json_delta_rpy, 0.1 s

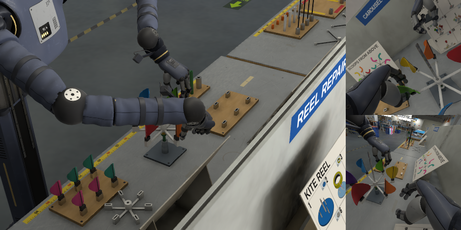R 574 -45 209, -40 15 -90, 34 94 0, 33, tips 15 23 124, 24 70 125, 6 70 125, -10 40 66, -21 39 59. L 465 182 188, 4 -2 -100, -98 18 -4, 20, tips 15 -29 124, 24 -65 125, 6 -63 126, -10 -41 61, -22 -40 55. Base. Camera 983 -1290 1139, -29 78 -55, 95 31 -5

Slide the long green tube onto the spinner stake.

{"left": {"position": {"x": -0.8, "y": -0.2, "z": 1.8}, "grip": 0.20, "ring": {"ring_x": 0.0, "ring_y": 0.6, "ring_z": 1.5}, "little": {"little_x": -0.8, "little_y": -1.1, "little_z": -0.3}}}
